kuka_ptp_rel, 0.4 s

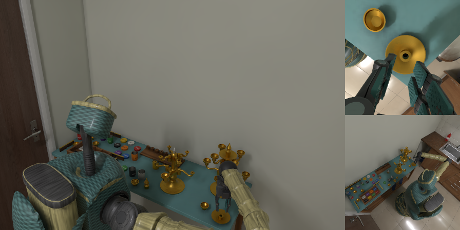R joints 133 75 51 128 -80 -86 13, 547 -377 100, 0 1 -100, 59 -81 -1, 34. Torso joints 517. Camera -463 -869 1174, 68 57 -46, 66 -75 4

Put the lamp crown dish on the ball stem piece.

PTP_REL {A1 -0.05, A2 0.69, A3 -0.38, A4 0.02, A5 -0.65, A6 0.03, A7 -1.06}
